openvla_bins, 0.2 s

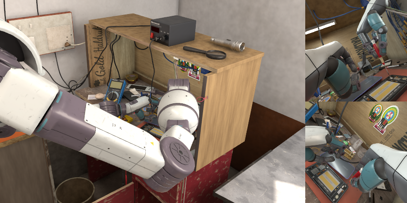R 96 74 1413, -8 84 54, 27 -50 82, 0, tips 22 43 153, 25 69 155, 9 56 79. L 24 67 1494, 71 49 50, -59 81 5, 0, tips 24 -45 133, 27 -72 136, 9 -54 92. Base. Camera 1592, 3 -88 -47

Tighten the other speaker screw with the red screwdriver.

128 129 129 129 127 129 0 128 128 128 128 128 128 128 128 128 128 128 128 128 128 128 0 128 128 128 128 128 128 128 128 128 128 128 128
